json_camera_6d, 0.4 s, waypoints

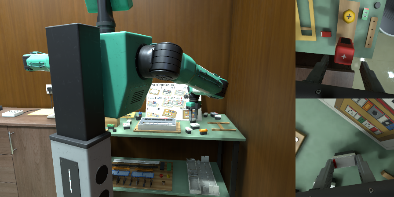R 321 140 1412, 1 98 19, 80 -12 59, 44. L -346 -62 1381, 1 98 19, -21 19 -96, 62. Base. Camera 459, -2 -98 -20
{"right": {"position": [0.321, 0.140, 1.412], "rotation": [-0.604, -0.144, 0.784, 0.797, -0.124, 0.591], "gripper": 0.044}, "left": {"position": [-0.346, -0.062, 1.381], "rotation": [0.978, 0.029, -0.206, -0.208, 0.190, -0.960], "gripper": 0.062}, "base": [0.000, 0.000, 0.000]}

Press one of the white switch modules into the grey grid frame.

{"right": {"position": [0.289, 0.079, 1.398], "rotation": [-0.417, -0.169, 0.893, 0.909, -0.092, 0.407], "gripper": 0.028}, "left": {"position": [-0.346, -0.062, 1.381], "rotation": [0.978, 0.029, -0.206, -0.208, 0.190, -0.960], "gripper": 0.062}, "base": [0.000, 0.000, 0.000]}
